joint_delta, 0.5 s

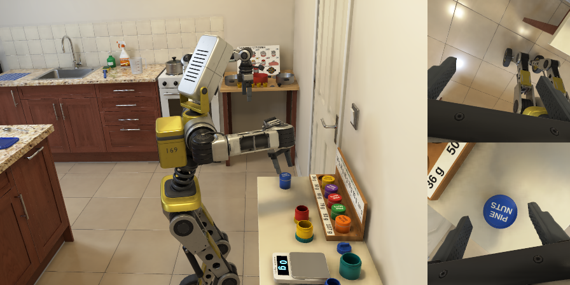R joints 92 -1 -103 87 -101 93 -40, 428 24 98, 22 -27 -94, -79 -61 -1, 77. L joints 0 123 19 108 127 -96 25, 333 362 351, 0 0 -100, 0 -100 0, 110. Torso joints 417. Base. Camera -52 -1447 920, 10 91 -41, 99 -14 -6

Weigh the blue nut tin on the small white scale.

R491488495493497498515500 B500500500
